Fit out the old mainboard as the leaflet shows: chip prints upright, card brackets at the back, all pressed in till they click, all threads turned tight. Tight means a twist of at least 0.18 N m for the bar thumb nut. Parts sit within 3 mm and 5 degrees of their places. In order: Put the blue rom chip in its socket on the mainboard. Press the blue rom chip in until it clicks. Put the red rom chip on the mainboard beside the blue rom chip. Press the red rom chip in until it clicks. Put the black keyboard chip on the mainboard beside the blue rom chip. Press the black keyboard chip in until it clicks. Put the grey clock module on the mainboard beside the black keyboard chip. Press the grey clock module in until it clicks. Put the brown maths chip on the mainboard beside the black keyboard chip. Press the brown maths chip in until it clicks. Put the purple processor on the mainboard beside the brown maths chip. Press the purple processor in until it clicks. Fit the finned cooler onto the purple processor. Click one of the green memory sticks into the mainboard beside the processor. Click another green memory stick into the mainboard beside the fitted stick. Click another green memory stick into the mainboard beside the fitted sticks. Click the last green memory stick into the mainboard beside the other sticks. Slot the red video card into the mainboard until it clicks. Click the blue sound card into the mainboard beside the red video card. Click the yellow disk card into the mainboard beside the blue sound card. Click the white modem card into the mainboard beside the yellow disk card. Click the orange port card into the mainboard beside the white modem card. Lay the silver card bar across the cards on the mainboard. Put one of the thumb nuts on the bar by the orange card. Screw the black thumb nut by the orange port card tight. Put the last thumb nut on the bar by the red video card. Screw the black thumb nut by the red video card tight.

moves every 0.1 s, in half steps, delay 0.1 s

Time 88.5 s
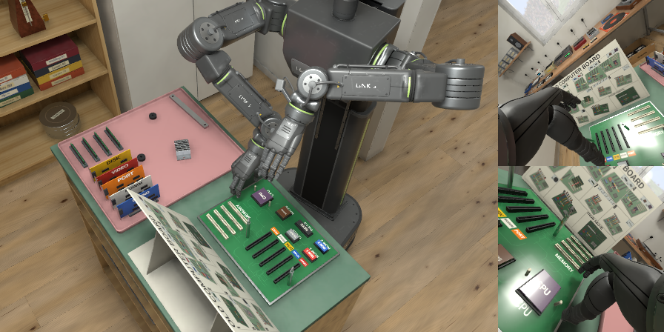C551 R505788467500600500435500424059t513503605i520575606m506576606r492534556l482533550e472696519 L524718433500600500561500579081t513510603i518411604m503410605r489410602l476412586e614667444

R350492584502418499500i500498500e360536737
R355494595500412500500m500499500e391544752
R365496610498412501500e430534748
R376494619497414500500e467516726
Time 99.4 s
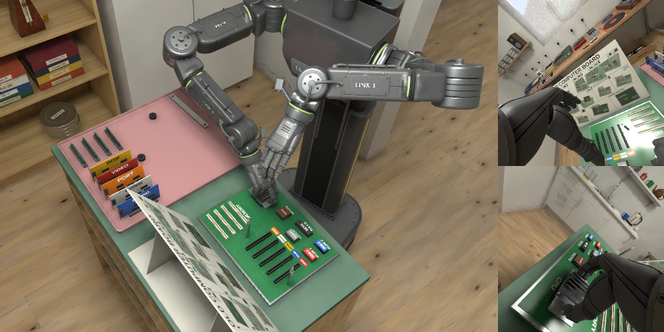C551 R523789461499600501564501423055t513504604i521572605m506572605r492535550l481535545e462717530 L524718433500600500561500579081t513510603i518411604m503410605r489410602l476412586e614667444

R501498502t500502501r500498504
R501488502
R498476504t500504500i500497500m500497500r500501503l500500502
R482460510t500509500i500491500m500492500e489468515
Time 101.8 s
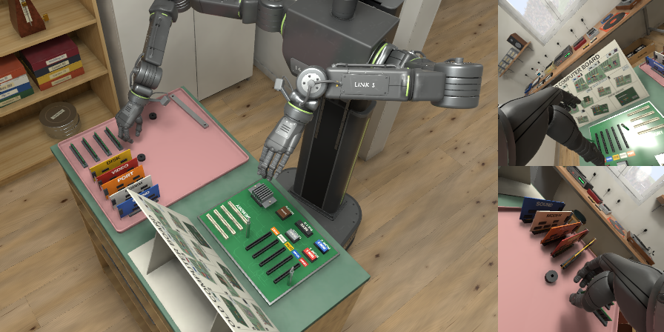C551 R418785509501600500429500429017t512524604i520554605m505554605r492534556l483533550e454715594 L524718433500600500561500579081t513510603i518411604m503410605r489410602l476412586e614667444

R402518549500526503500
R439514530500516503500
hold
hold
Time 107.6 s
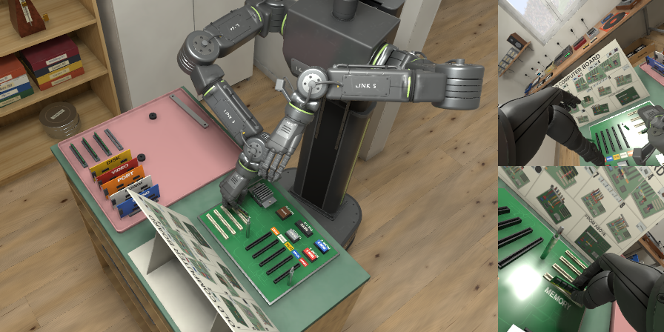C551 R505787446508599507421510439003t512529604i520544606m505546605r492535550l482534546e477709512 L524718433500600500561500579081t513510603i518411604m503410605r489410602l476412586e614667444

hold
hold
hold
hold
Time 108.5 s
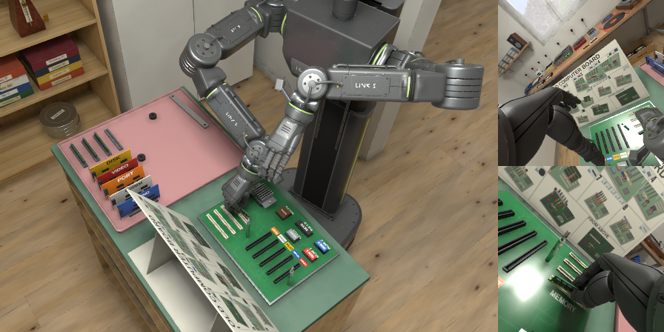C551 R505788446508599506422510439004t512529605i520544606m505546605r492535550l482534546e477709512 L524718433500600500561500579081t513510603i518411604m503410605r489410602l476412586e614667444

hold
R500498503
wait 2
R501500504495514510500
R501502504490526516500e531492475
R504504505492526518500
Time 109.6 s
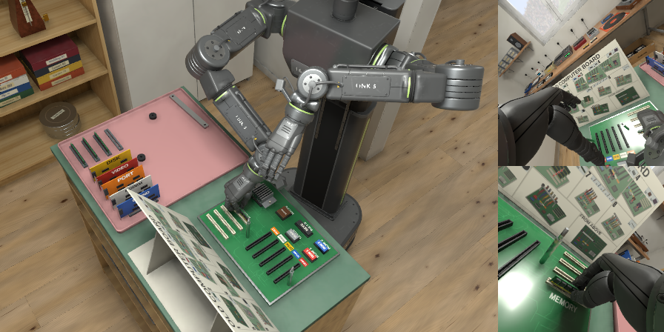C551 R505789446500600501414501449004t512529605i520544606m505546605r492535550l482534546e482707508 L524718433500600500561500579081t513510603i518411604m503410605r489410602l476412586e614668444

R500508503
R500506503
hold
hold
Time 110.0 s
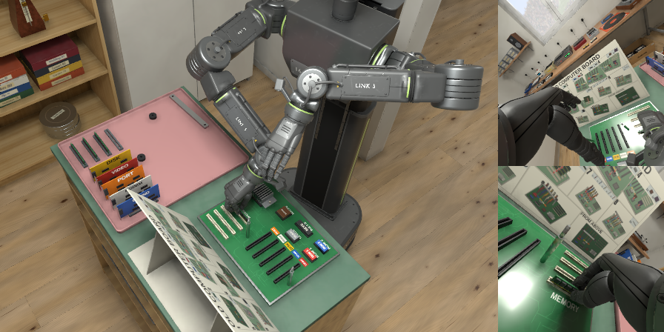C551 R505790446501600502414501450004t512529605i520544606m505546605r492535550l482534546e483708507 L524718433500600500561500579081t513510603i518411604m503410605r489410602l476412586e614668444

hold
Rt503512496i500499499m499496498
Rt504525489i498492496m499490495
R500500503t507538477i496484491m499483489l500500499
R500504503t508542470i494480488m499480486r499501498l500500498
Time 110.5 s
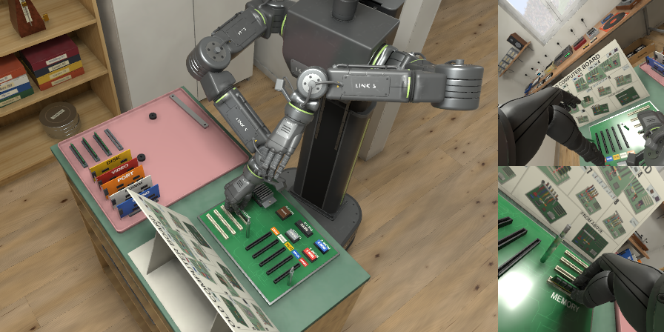C551 R505790446501600502414501450001t512530604i520544606m505546605r492535550l482534546e483708507 L524718433500600500561500579081t513510603i518411604m503410605r489410602l476412586e614668444

R500508503i495480487
R497512503t509542470i494478487m499478486
R497516503i494478488r500501499l500501499
R497520503r500501499
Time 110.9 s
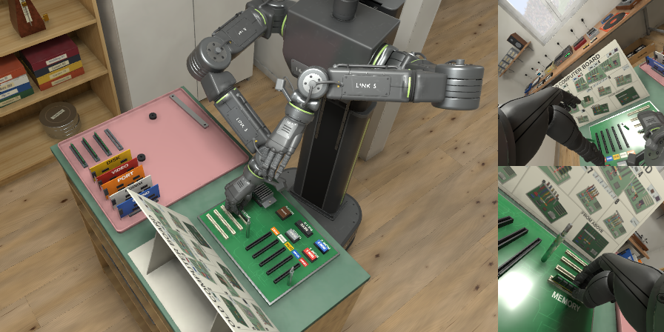C551 R505791446500600502414501450000t512532604i520544605m505546605r491535548l482535544e483708507 L524718433500600500561500579081t513510603i518411604m503410605r489410602l476412586e614668444

R498520501
R498520501
Rt508541471i493478487r500500499
hold
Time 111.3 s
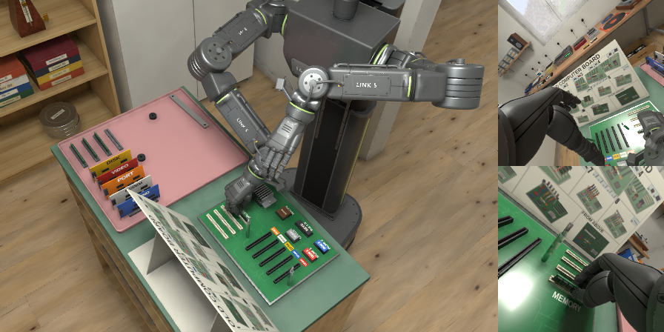C551 R505791446500600501414501450000t511531604i520543605m505545604r491536547l482535543e483709507 L525718433500600500561500579081t513510603i518411604m503410605r489410602l476412586e614668444

hold
R498508504
R500500503t506534481i495483491m499484490
R501498504t502513496i498494498m500494498
Rt500499500i500501500m500501500
hold
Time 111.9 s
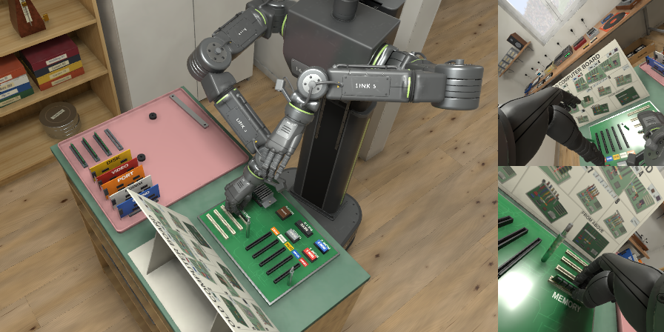C551 R505791446500600502414501450002t511530604i520544606m505546605r491536547l482535543e483709507 L524719433500600500561500579081t513510603i518411604m503410605r489410602l476412586e614668444

R501500504t500499499i500501499m500501499
Rt500499500i500502500m500502500
Rt500495500i500507500m500505500r500499501l500499501
Rt501496500i500508499m500506500
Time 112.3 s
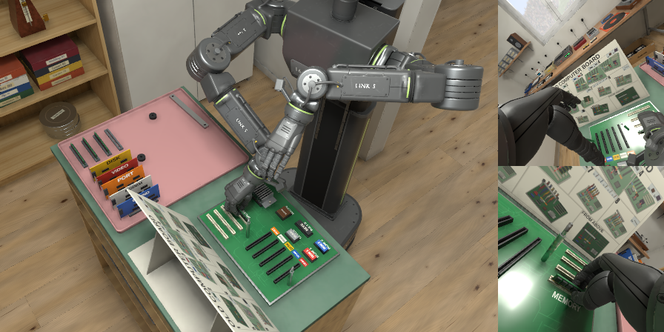C551 R505791446501600502414501450007t511528604i520547606m505548605r491536547l482535543e482709507 L524718433500600500561500579081t513510603i518411604m503410605r489410602l476412586e614668444

Rt501498500i500505499m500504500r500498505l500499502
Rt501501500i500502500r500499504l501499505
R500496503m500500501l501499504
R500486503r500500502
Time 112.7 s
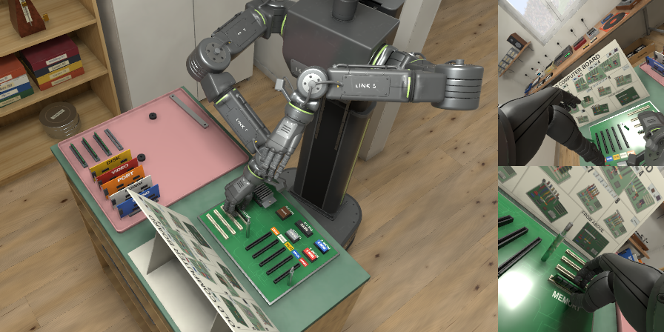C551 R505791446501600502414501450015t512526604i520553605m505553605r492534551l482534547e482709507 L524718433500600500561500579081t513510603i518411604m503410605r489410602l476412586e614668444

R498474504t500498500i500502500m500501500l500500501
R485458516r500500502l500500501
R465450533l500500501e464454534
R434458564500498500500r500500502e440450558
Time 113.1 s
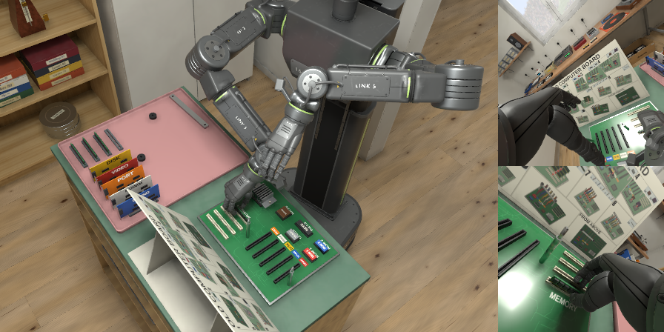C551 R504787447500600502414501450017t512524604i520555605m505554605r492534554l482533549e480705510 L524718433500600500561500579081t513510603i518411604m503410605r489410602l476412586e614668444

R403472590l500500501e424444583
R385486609500496500500e413454603
R376496619e410464622
R373500622500496500500l501499500e413474635
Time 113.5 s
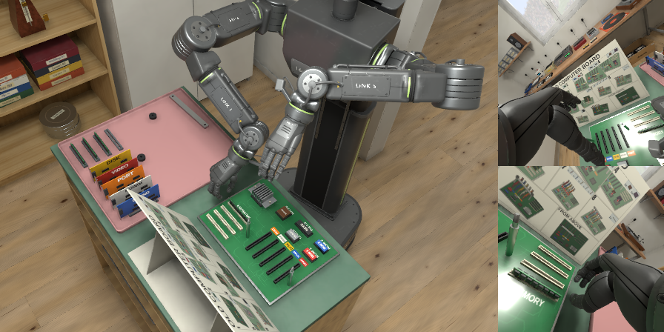C551 R490783460500600501414501448018t512524604i520555605m505554605r492534555l482533550e467697524 L524718433500600500561500579081t513510603i518411604m503410605r489410602l476412586e614667444

R374502624502496499500e417498650
R376502622502494499500e416530677
R376502622500494500500e428554694
R373504622500494500500e447570706
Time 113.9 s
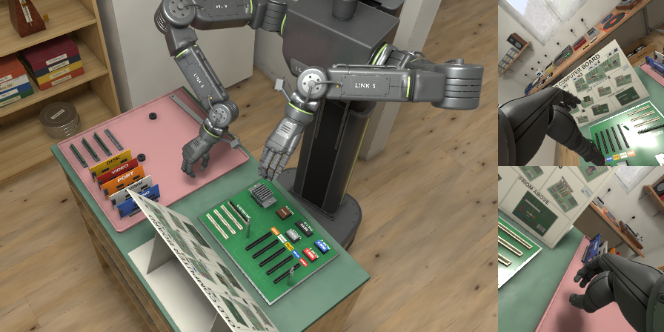C551 R470783478501600501416501446018t512524604i520555605m505554605r492534555l482532550e454699550 L524718433500600500561500579081t513510603i518411604m503410605r489410602l476412586e614667444

R372504623498494501500e473570705
R369502620500494503500e494562697
R366502617500494503500
R361502611
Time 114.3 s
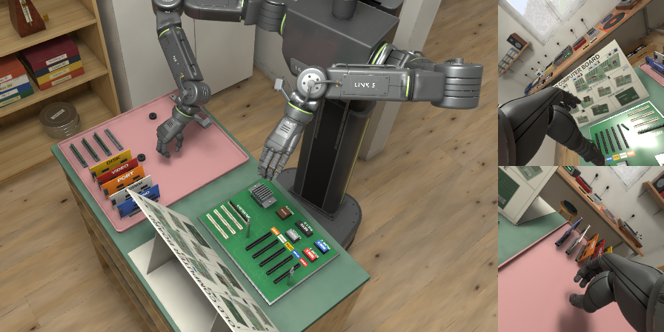C551 R450783496501600500418501443018t512524604i520555605m505554605r492534555l482532550e451709581 L524718433500600500561500579081t513510603i518411604m503410605r489410602l476412586e614667444

R356502603500496503500
R349504585498496501500
R342504562498494501500
R338506528
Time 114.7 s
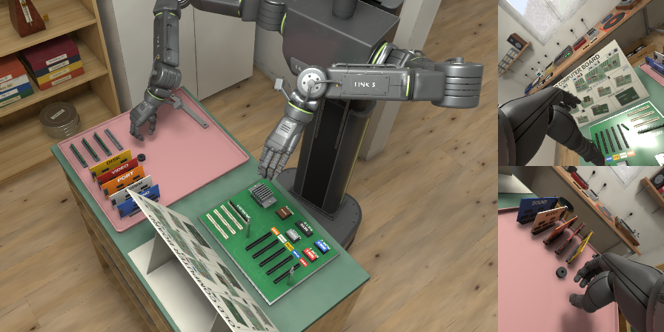C551 R427784511501600500420501441018t512524604i520555605m505554605r492534555l482532550e454711596 L524718433500600500561500579081t513510603i518411604m503410605r489410602l476412586e614667444

R340508497500496503500
R363512477
R393516469
R435514477
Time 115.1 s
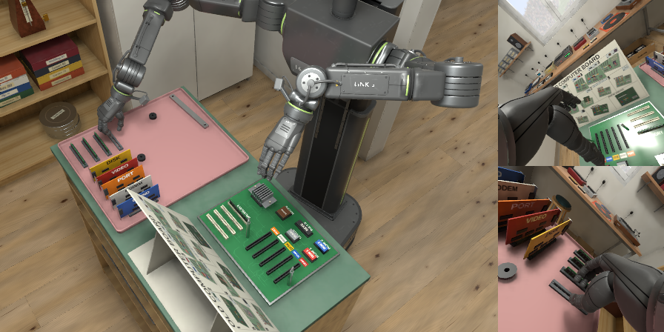C551 R403786512501600501421501439018t512524604i520555605m505554605r492534555l482532550e452712586 L524718433500600500561500579081t513510603i518411604m503410605r489410602l476412586e614667444

R468506485
hold
hold
hold
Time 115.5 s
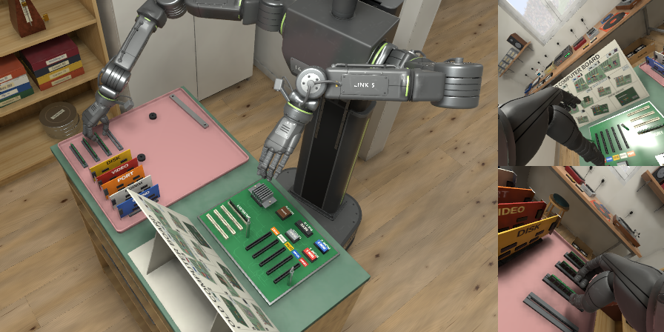C551 R396788509500600500421500439018t512524604i520555605m505554605r492534555l482532550e451712582 L524718433500600500561500579081t513510603i518411604m503410605r489410602l476412586e614667444

hold
hold
hold
R506498500
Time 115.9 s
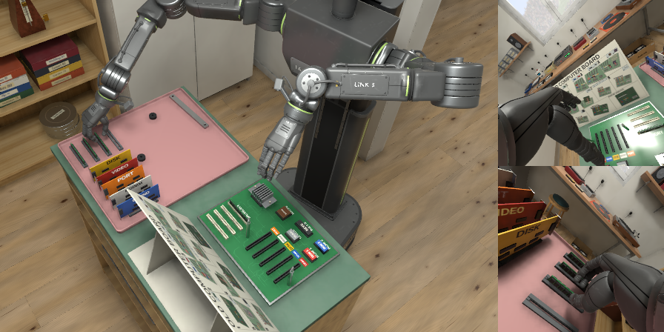C551 R396788509500600500421500439018t512524604i520555605m505554605r492534555l482532550e451712582 L524718433500600500561500579081t513510603i518411604m503410605r489410602l476412586e614667444

R507498499
hold
hold
R504498499
hold
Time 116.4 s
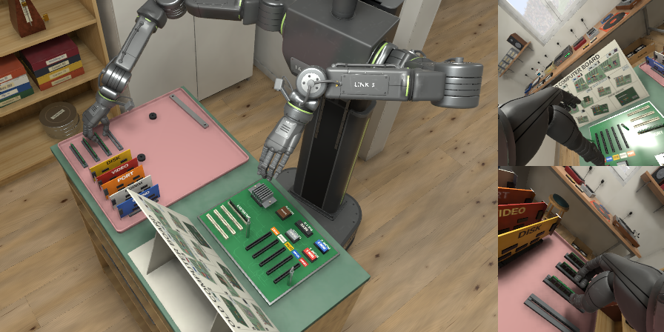C551 R397788509500600500421500439018t512524604i520555605m505554605r492534555l482532550e451713582 L524718433500600500561500579081t513510603i518411604m503410605r489410602l476412586e614667444

hold
R503508500
R503518500
R503524500
R503524500t500502500i500498500m500498500
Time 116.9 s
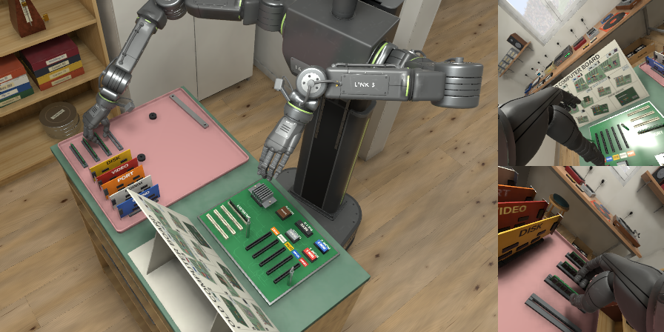C551 R397790509500600500421500439018t512524604i520555605m505554605r492534555l482532550e451713581 L524718433500600500561500579081t513510603i518411604m503410605r489410602l476412586e614667444

R504522502t500504500i500496500m500496500
R504518502i500496500m500496500
Rt500503500i499496500m500496500
Rt500503500i499496500m500496500
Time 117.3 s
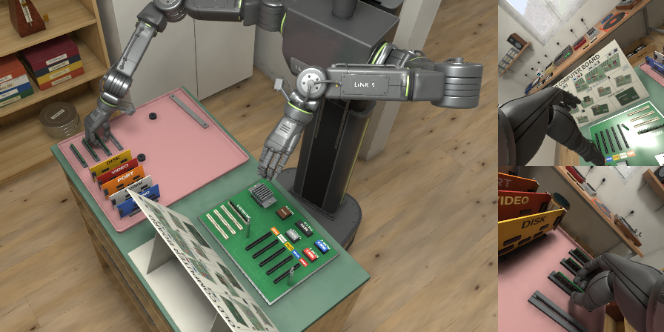C551 R397794509500600500421500439010t512528604i520551605m505550605r492534555l482532550e451715580 L524718433500600500561500579081t513510603i518411604m503410605r489410602l476412586e614667444

Rt500503500i500496500m500495500
Rt500503500i500495500m500495500
Rt500499500i500495500m501500500
Rt500501500i500498500m500499499
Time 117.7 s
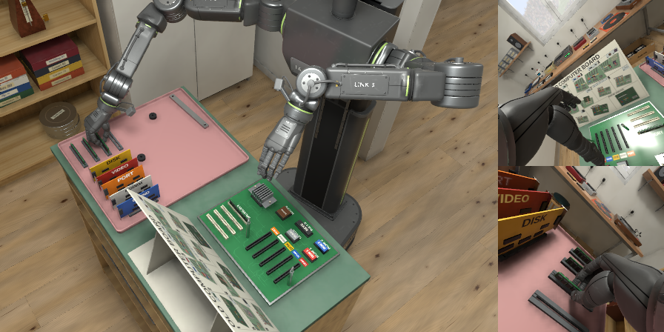C551 R397794509500600500421500439005t512529604i520546606m506547606r492534555l482532550e451715580 L524718433500600500561500579081t513510603i518411604m503410605r489410602l476412586e614667444

Rt501506499i499499499m500497499r500500499
Rm499497499r500500498l500500498
Rt501506498i499498499m499496499r500500497
R503490500i500497499l500500498
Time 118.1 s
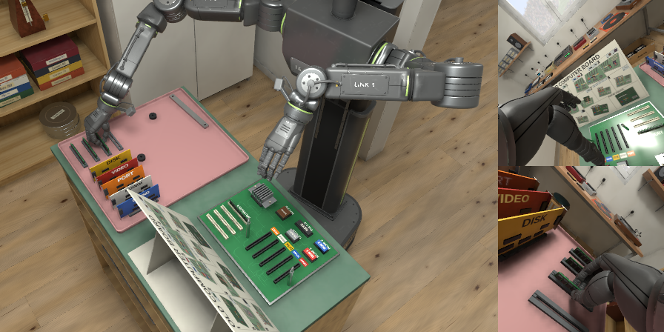C551 R397794509500600500421500439004t513530605i520547605m505546606r492534553l482533548e451715580 L524718433500600500561500579081t513510603i518411604m503410605r489410602l476412586e614667444

R503482500r500500498l500501498
R503470500t500505499m500496498r500501498
R507462502
R529458509
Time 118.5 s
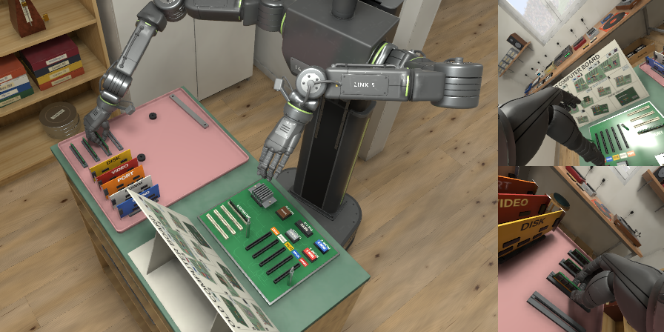C551 R397791509500600500421500439004t512530605i520546605m505546605r492535551l482534546e451714582 L524718433500600500561500579081t513510603i518411604m503410605r489410602l476412586e614667444

R557462519
R596470527500500497500
R630482530
R651490511502498496500
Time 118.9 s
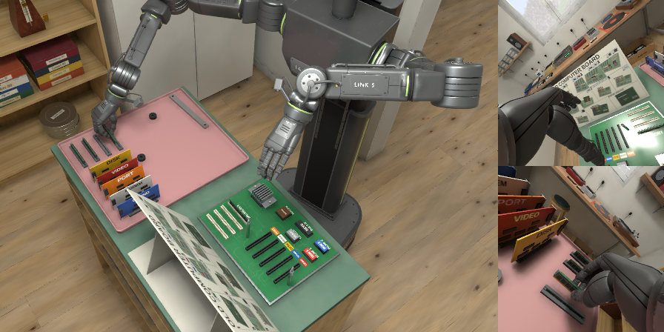C551 R408786512500600500421500439004t512530605i520546605m505546605r492535551l482534546e453712592 L524718433500600500561500579081t513510603i518411604m503410605r489410602l476412586e614667444

R661496484
R659498451502498496500e492496475 Le498502501
R652500425503500495500
R644500406503500495500
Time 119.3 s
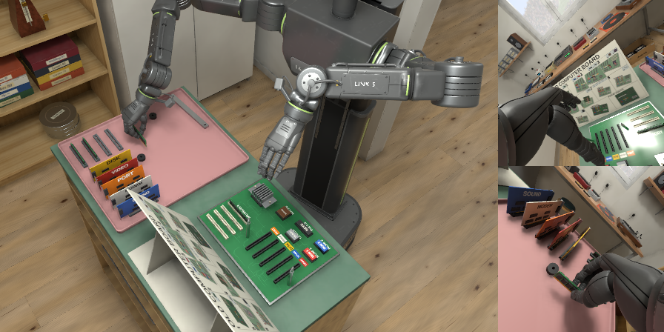C551 R432786508502600501421502438004t512530605i520546605m505546605r492535551l482534546e453712592 L524718433500600500561500579081t513510603i518411604m503410605r489410602l476412586e614667444

R637498393503500495500
R631498385503498495500e481498360
R628498382e492498345
R625498379502498496500e502498341
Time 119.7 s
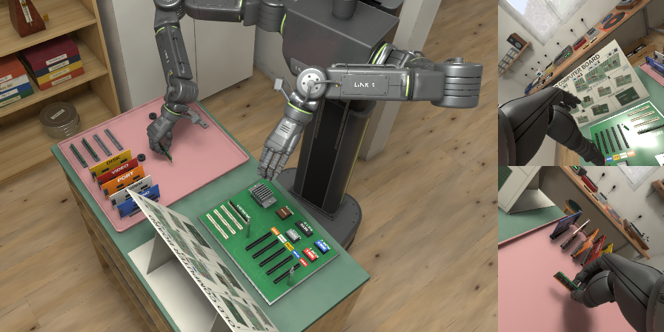C551 R452786491504600503422505438004t512530605i520546605m505546605r492535551l482534546e450712572 L524718433500600500561500579081t513510603i518411604m503410605r489410602l476412586e614667444

R624500378502500496500e513500336
R623500376502500493500e530506338
R624498378e541508344
R623498379502498496500e557500341
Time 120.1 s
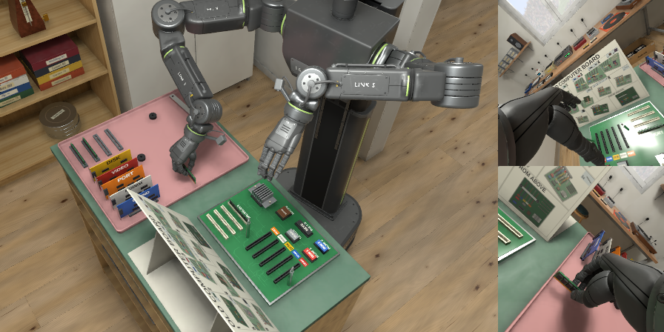C551 R471786471507600505422509438004t512530605i520546605m505546605r492535551l482534546e454712547 L524718433500600500561500579081t513510603i518411604m503410605r489410602l476412586e614667444

R623498379502498496500e574494345
R621498380e586482350
R617500384500500497500e594484364
R600504399e590498387
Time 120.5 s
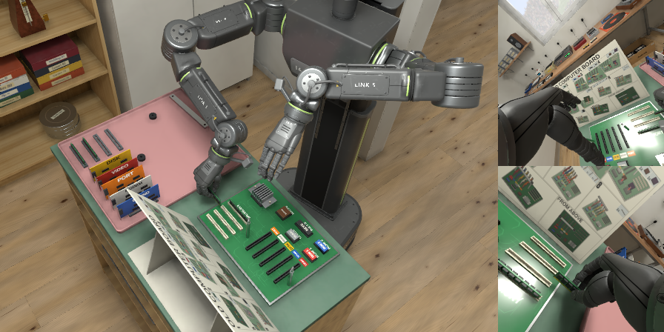C551 R490786453509599507422511438004t512530605i520546605m505546605r492535551l482534546e466710524 L524718433500600500561500579081t513510603i518411604m503410605r489410602l476412586e614667444

R580508419499500498500e575512416
R551506449e549512449
R527504476t500506498m500498499l500500499
hold
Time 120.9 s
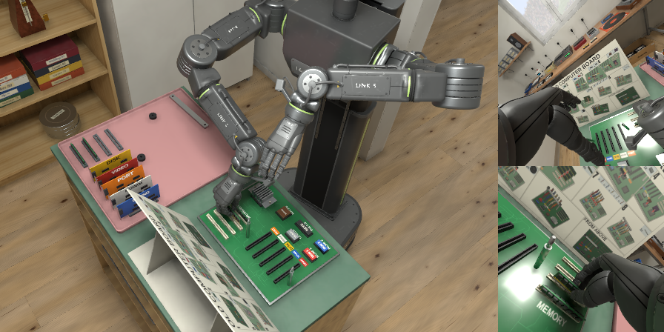C551 R501787442510599507422512438004t512530605i520546605m505546605r492535551l482534546e475711513 L524718433500600500561500579081t513510603i518411604m503410605r489410602l476412586e614667444

hold
hold
hold
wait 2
R497498503
